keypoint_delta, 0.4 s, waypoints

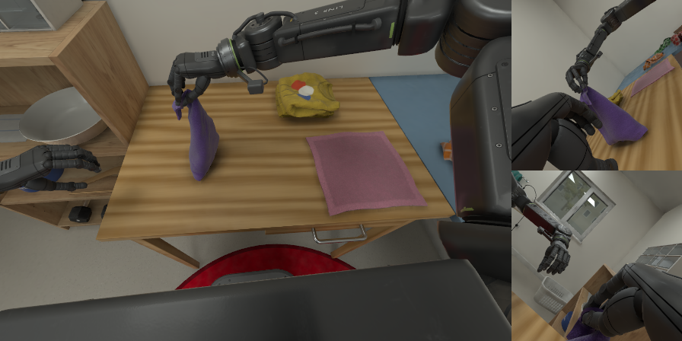R -155 267 345, -56 82 -9, -81 -57 -13, 0, tips 14 33 105, 19 43 106, 2 40 105, -11 38 102, -24 39 92. L -340 344 205, 48 82 30, -70 57 -44, 40, tips 13 -13 104, 18 -66 105, 4 -66 105, -10 -66 102, -23 -68 92. Base. Head -6 57. Camera 1265, 0 84 54, 100 0 0

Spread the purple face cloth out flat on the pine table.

R530527502500499501500499501t502525488i497485493m502493496r500500500l500500500 L500500500497502498503497502t500500500i500500500m500500500r500500500l500500500 B500500500 E500499
